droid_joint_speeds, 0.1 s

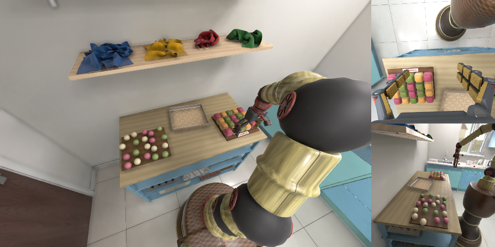R joints 43 -3 23 105 1 55 -45, 373 -320 1123, 1 1 -100, -3 100 1, 128. Torso joints 256. Base. Camera 47 164 1743, 61 -19 -77, -29 -96 0

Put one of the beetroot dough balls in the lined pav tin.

[-0.45, -0.07, 0.06, 0.11, 0.03, -0.11, 0.22, 0.33, 0.000, 0.000, 0.000, 0.00]
